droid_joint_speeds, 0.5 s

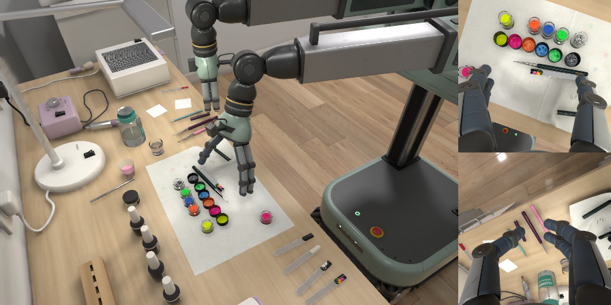R joints 10 93 215 0 -93 -79, 675 -282 77, 0 0 -100, 37 93 1, 29, tips 0 -24 145, 12 22 147, -12 22 147. L joints -24 88 250 -19 -72 132, 758 -58 44, 39 17 -91, 27 -96 -6, 126, tips 0 75 146, 12 -74 147, -12 -74 147. Torso joints 535. Camera 969 418 602, -31 -65 -69, -88 48 -6

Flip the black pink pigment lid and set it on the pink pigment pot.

[0.00, 0.00, 0.000, 0.00, 0.00, 0.00, 0.77, 0.000, 0.000, 0.000, 0.000, 0.000, 0.000, 0.000, 0.000, 0.000, -0.06, -0.03, 0.033, -0.03, 0.01, 0.06, 0.00, 0.000, 0.000, 0.000, 0.000, 0.000, 0.000, 0.000, 0.000, 0.000, 0.000]
